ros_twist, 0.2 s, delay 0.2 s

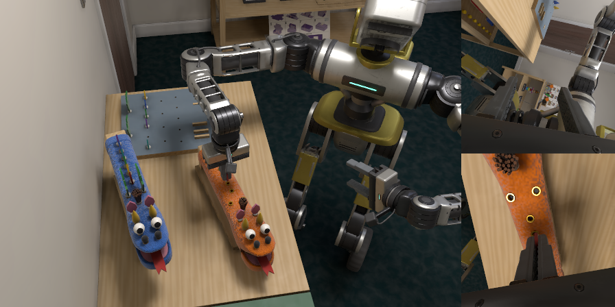R 456 -246 172, -1 0 -100, 75 -66 -1, 3. L 329 57 202, -44 -84 -31, -15 -27 95, 56. Base. Camera 1109 83 1107, -59 -28 -76, -44 90 1

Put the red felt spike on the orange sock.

right_twist: {linear: {x: 0.002, y: 0.007, z: 0.000}, angular: {x: 0.00, y: 0.00, z: 0.00}}
right_gripper: {position: 0.000}
left_twist: {linear: {x: 0.000, y: 0.000, z: 0.000}, angular: {x: 0.00, y: 0.00, z: 0.00}}
left_gripper: {position: 0.056}
cmd_vel: {linear: {x: 0.000, y: 0.000}, angular: {z: 0.00}}
